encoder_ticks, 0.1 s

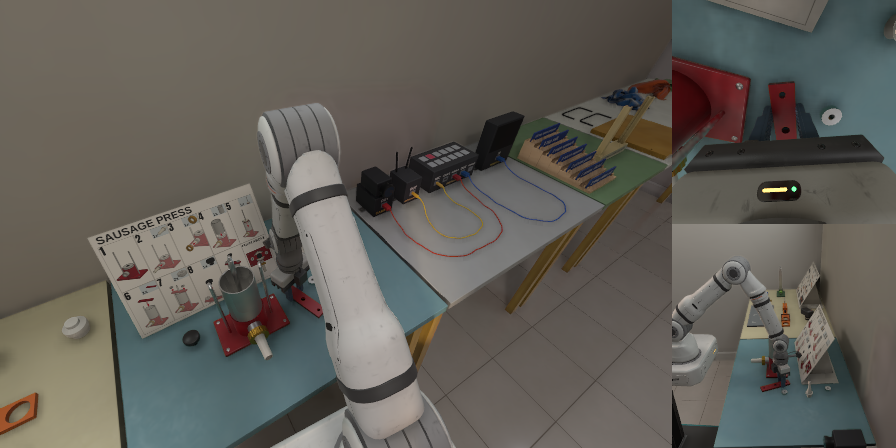R joints 2 44 114 -1 22 -28, 536 -15 16, 0 0 -100, 45 -90 0, 33. Torso joints 537. Base. Camera -1 113 775, 66 -32 -67, -44 -90 0
2068,2547,3350,2042,2296,1733,33,537,0,0,2048

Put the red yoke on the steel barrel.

2068,2506,3357,2043,2330,1727,0,537,0,0,2048
